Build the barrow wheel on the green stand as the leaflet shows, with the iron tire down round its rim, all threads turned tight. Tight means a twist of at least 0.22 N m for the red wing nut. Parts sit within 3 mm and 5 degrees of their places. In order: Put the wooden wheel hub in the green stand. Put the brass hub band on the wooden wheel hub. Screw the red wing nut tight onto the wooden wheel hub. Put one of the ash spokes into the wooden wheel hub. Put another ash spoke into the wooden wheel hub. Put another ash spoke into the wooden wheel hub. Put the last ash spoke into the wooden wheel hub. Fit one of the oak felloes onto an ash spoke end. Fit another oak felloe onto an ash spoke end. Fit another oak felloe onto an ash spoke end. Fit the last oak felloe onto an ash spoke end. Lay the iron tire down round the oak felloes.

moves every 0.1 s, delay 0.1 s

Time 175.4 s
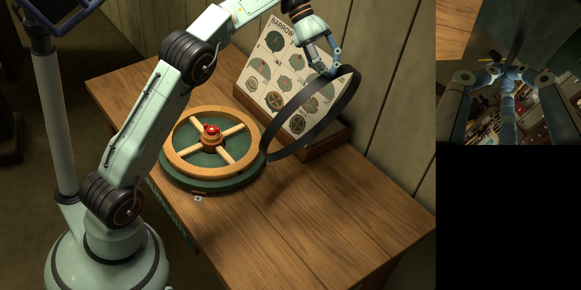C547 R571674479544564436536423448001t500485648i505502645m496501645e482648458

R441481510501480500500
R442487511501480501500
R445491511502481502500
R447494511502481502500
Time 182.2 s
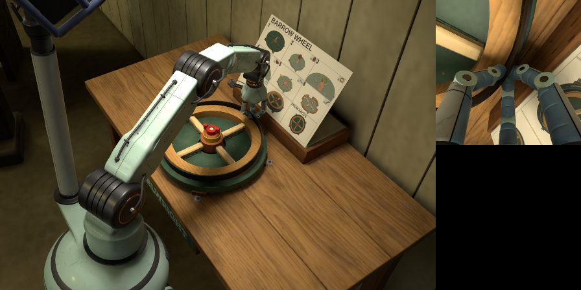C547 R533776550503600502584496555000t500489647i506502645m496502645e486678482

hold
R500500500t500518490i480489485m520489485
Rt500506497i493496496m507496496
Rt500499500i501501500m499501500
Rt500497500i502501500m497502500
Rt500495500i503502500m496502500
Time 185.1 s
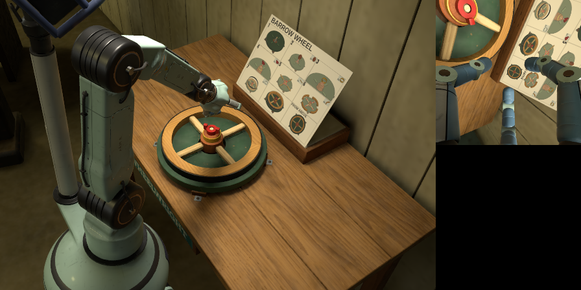C547 R505728511536574557571438535050t500467647i528517647m471516647e447623422

hold
hold
hold
hold
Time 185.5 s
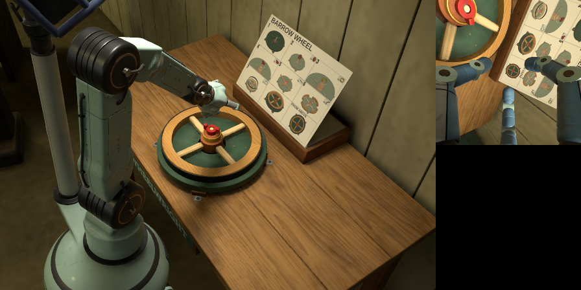C547 R505728510537573558570438534050t500467647i528517647m471516647e447622421

R500500500500500500500
hold
hold
hold
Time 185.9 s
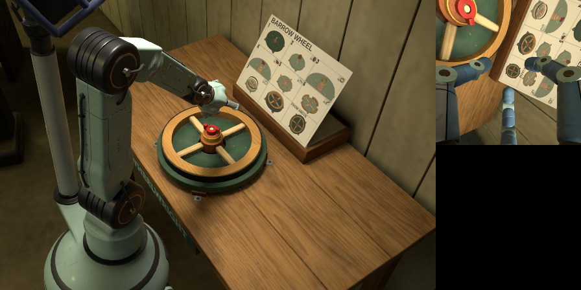C547 R505728510537573558570438534050t500467647i528517647m471516647e447622421

hold
hold
hold
hold
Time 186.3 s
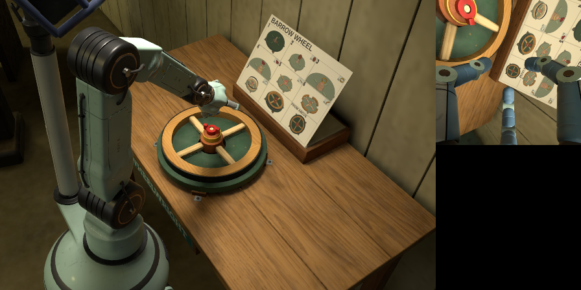C547 R505728510537573558570438534050t500467647i528517647m471516647e447622421

done
